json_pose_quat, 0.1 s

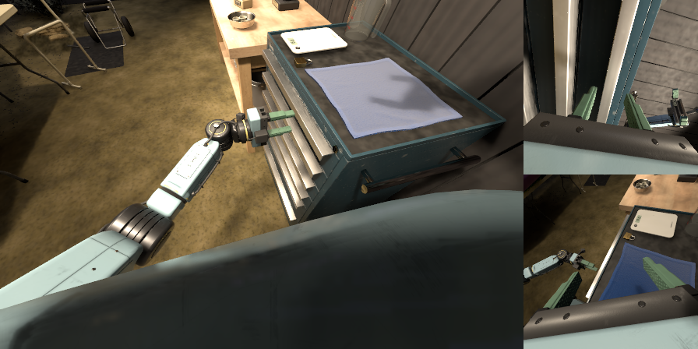R 393 -380 369, 65 39 -66, 54 -84 4, 110. L 458 -203 67, 0 -100 0, -1 0 100, 50. Camera 86 -18 436, 50 -14 -86, -26 -96 0
{"right": {"position": [0.393, -0.380, 0.369], "rotation": [0.099, -0.871, -0.264, -0.402], "gripper": 0.110}, "left": {"position": [0.458, -0.203, 0.067], "rotation": [0.709, 0.706, -0.002, 0.002], "gripper": 0.050}}

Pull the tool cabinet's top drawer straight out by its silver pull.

{"left": {"position": [0.458, -0.229, 0.065], "rotation": [0.709, 0.705, -0.004, 0.005], "gripper": 0.047}}
